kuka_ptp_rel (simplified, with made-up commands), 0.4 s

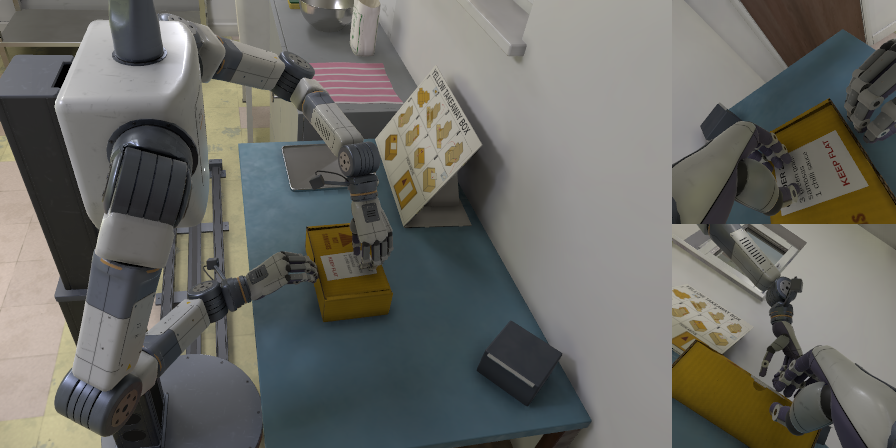R joints -21 23 -56 104 -121 -53 119, 327 -17 876, 86 20 -47, 45 10 88, 14, tips 15 32 124, 20 61 126, 4 61 125, -12 62 122, -27 64 109. L joints 59 33 -85 104 67 -49 -9, 452 1 897, 0 2 -100, -22 98 2, 27, tips 15 -26 125, 21 -67 125, 4 -70 127, -12 -68 121, -28 -70 109. Torso joints 785. Base. Camera 196 -828 1761, 17 73 -67, 99 -15 8

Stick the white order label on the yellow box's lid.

R: PTP_REL {A1 1.81, A2 -0.62, A3 -0.33, A4 -3.59, A5 -0.29, A6 -0.95, A7 2.37}
L: PTP_REL {A1 -1.67, A2 0.31, A3 -0.63, A4 1.14, A5 -2.69, A6 0.74, A7 1.51}
L: GRIP(26.6)
L: SET_middle({middle_x 0.3, middle_y 1.1, middle_z -0.5})
